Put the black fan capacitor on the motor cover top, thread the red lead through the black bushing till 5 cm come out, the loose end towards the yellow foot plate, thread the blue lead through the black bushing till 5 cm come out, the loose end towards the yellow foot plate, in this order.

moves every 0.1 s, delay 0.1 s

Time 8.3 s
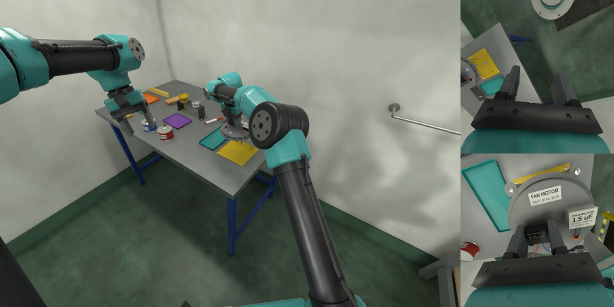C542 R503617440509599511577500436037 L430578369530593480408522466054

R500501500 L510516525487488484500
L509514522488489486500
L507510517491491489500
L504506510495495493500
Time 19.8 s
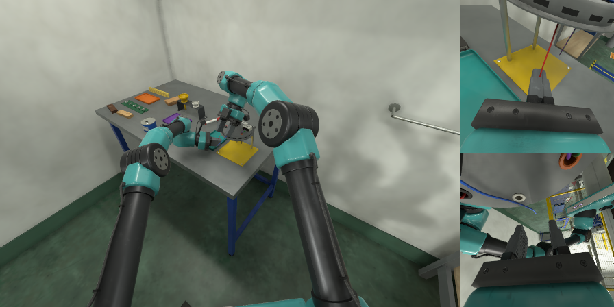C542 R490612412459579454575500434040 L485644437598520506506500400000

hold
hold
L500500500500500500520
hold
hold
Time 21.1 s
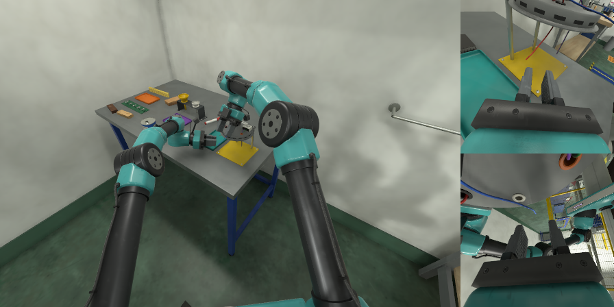C542 R490612412459579454575500434040 L477640437599514506506500400020

R500500500 L481458501501500484500
L483459501501500485500
L486465501500500487500
L491476501500500491500
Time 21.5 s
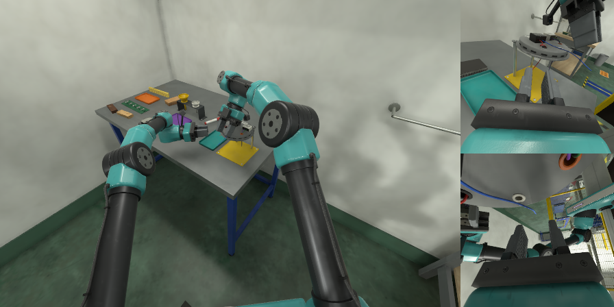C542 R490612412459579454575500434040 L470625437600495506506500400020

L496488501
L499497500500500498500
hold
L499500500
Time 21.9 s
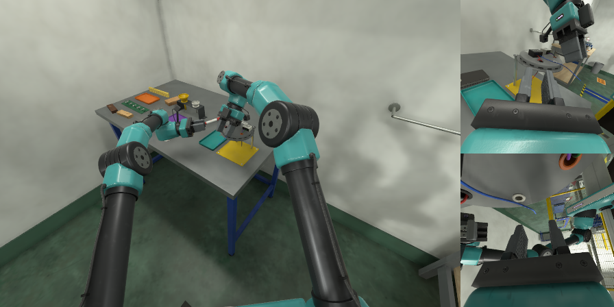C542 R490612412459579454575500434040 L466616438599485506506500400020

hold
hold
R501504501499495500472
R502508502499490500500
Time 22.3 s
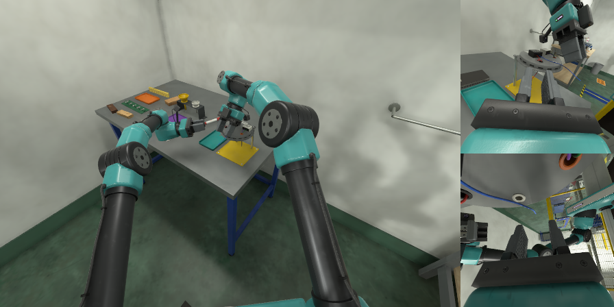C542 R490612412460579454575500434039 L466616438599484506506500400020

R502511503500490500500
R502511502500492500500
R501511501
R500509500
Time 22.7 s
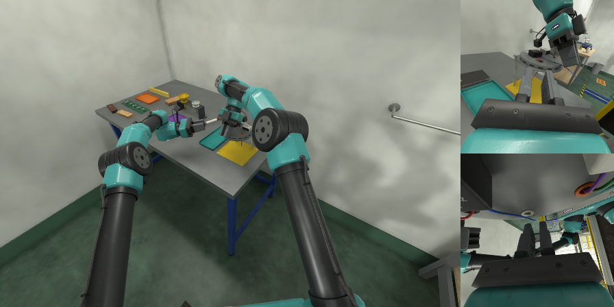C542 R491616413466579448583499445012 L466616438599484506506500400020

R500506500
R500503500
hold
hold
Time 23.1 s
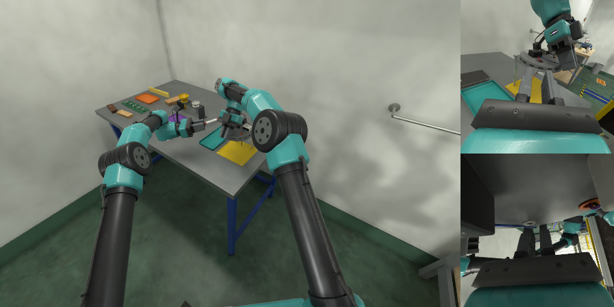C542 R491619413467579448584499445012 L466616438599484506506500400020

R500500500501500500488
hold
hold
hold
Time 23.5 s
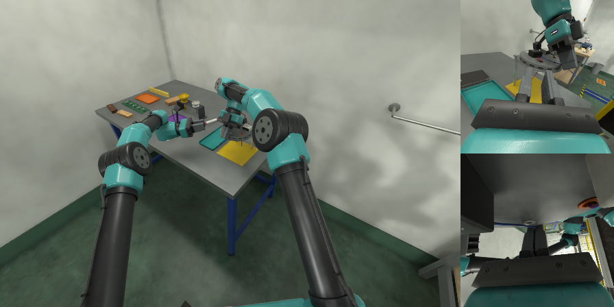C542 R491619413466579449584500445001 L466616438599484506506500400020

hold
hold
R500490505504499498500
R501480510509497494500
R501477513513496491500 L500500500
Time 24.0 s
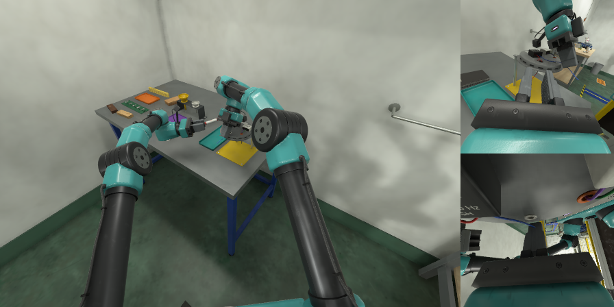C542 R491616415469582452584500446000 L466616438599484506506500400020

R501480516516496489500
R501483518519496488500
R502486519520495487500
R502490521520495487500
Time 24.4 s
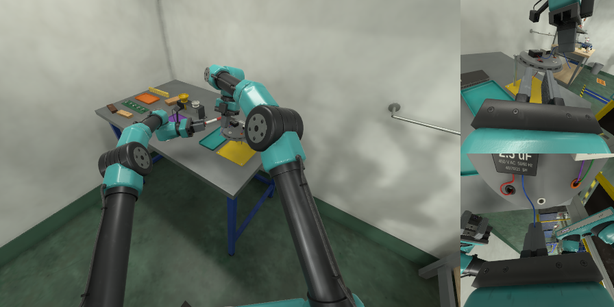C542 R491608421483594469587499450000 L466616438599484506506500400020

R502494521520496487500
R502498521520496487500
R502500521520495487500
R501501519517495489500
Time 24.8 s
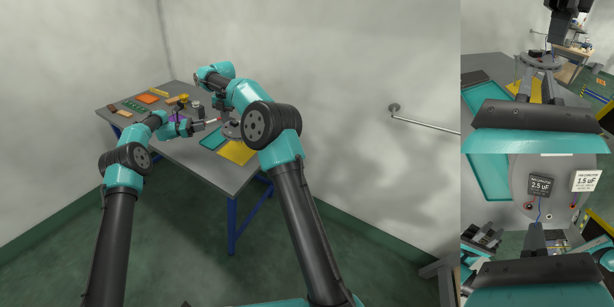C542 R493605430504600498589496455000 L466616438599484506506500400020

R501501515513497491500
R501501509508498495500
R500501503504499498500
R500500501
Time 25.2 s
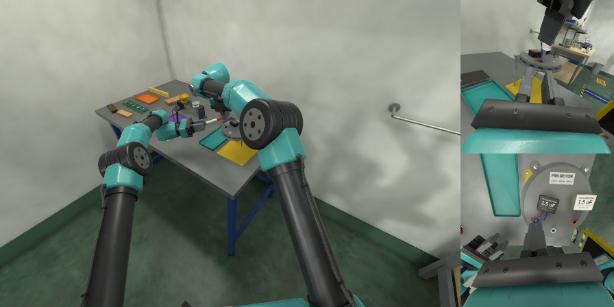C542 R493605436516597518591492459000 L466616438599484506506500400020

hold
hold
hold
hold
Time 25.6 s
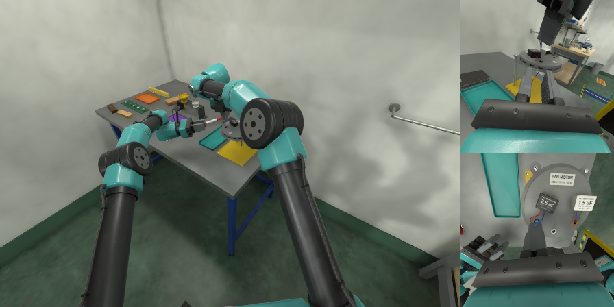C542 R493606436517597518591492459000 L466616438599484506506500400020

hold
R503500500
R506501499
R506502499
R503504499
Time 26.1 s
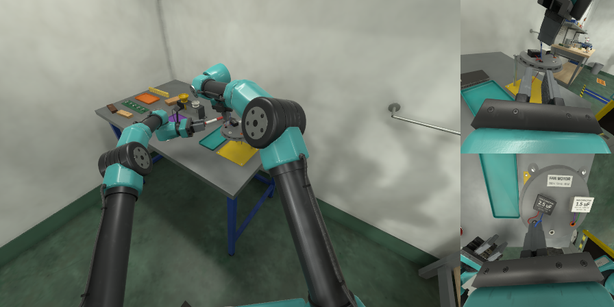C542 R495606436517597518591492459000 L466616438599484506506500400020

R501506499
R500507499
R499507499
R499505499
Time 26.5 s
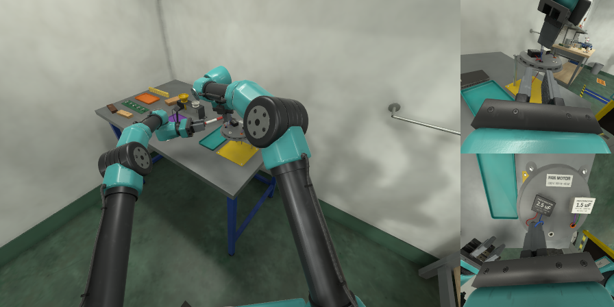C542 R495608436517597518591492459000 L466616438599484506506500400020

R499503499
hold
hold
hold
R499506499498501501500 L505509497
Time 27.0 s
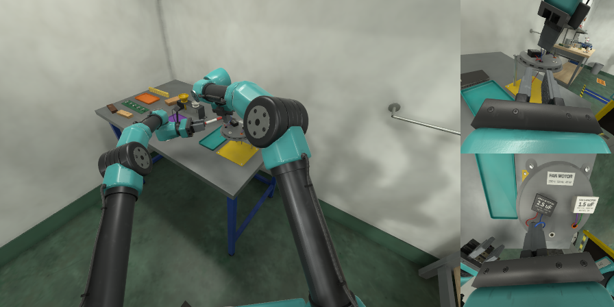C542 R495609435517597519591492459000 L466616438599484506506500400020

R498511499496501503500 L509517495
R497514499494500504500 L511521494
R497513497494500504500 L510521493
R497512497495501503500 L510522493
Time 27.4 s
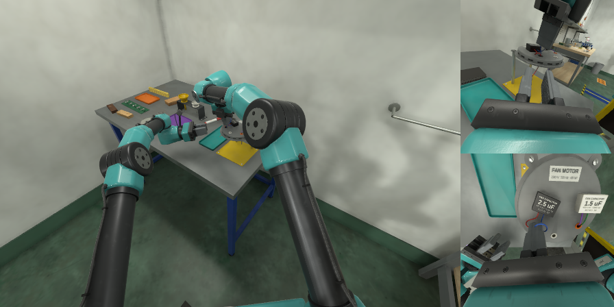C542 R494613435513598513591493459000 L469622436599484506506500400020

R497508498496501502500 L510520494
R498505499497500501500 L509518495
L507514496
L504508498
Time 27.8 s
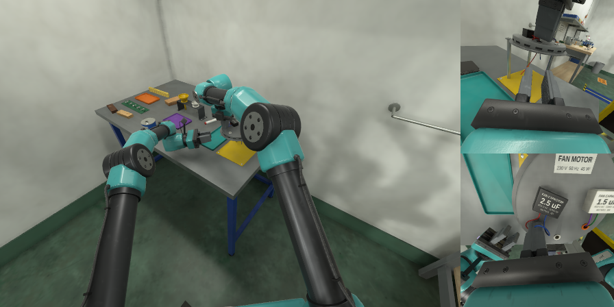C542 R493617434510599507591493458000 L473631433599484506506500400020

L502503499
hold
hold
L513497499500500500494
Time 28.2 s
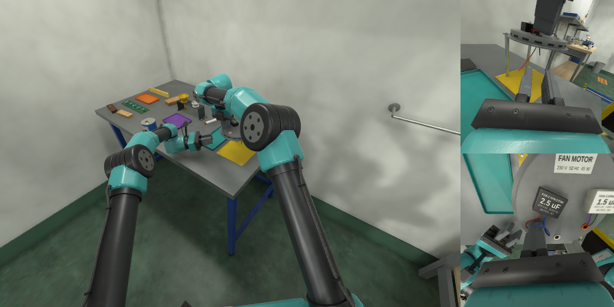C542 R493617434510599507591493458000 L475633433599484506506500400020

L526495498
L530494498
L525495500
L524495501
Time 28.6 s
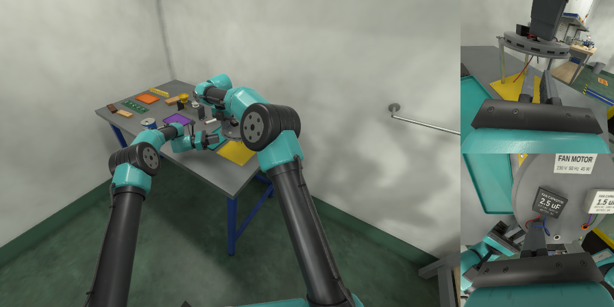C542 R493617434510599507591493458000 L484631432599484506506500400014

L522496501
L517496501
L514497501
L508499500
